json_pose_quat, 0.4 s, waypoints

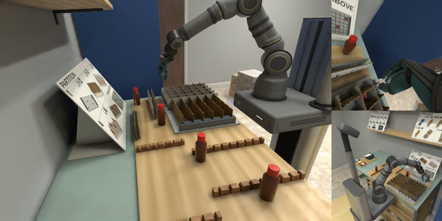R 506 -232 134, -7 1 -100, 41 -91 -4, 11, tips 13 27 105, 18 51 105, 3 52 105. Base. Camera 662 695 402, -15 -89 -44, -98 19 -5
{"arm": {"position": [0.506, -0.232, 0.134], "rotation": [0.012, -0.977, -0.212, 0.035], "gripper": 0.011, "thumb": [0.013, 0.027, 0.105], "index": [0.018, 0.051, 0.105], "middle": [0.003, 0.052, 0.105]}, "base": [0.000, 0.000, 0.000]}

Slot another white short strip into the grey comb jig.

{"arm": {"position": [0.547, -0.192, 0.122], "rotation": [0.044, -0.888, -0.456, 0.039], "thumb": [0.013, 0.028, 0.105], "index": [0.017, 0.051, 0.105], "middle": [0.004, 0.051, 0.105]}}
